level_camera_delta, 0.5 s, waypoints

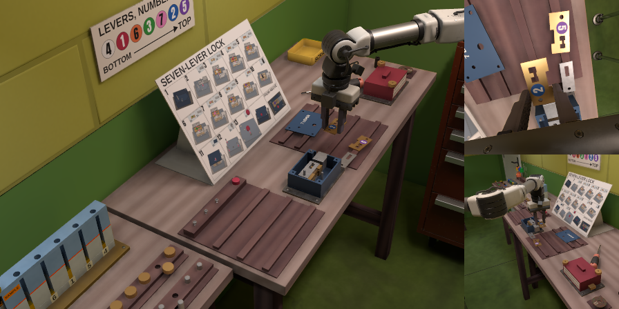R 231 801 1209, 1 100 0, 81 -1 -58, 33. Base. Camera 882, -2 59 81, 100 4 0

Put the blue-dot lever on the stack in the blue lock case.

R438508398499495500467
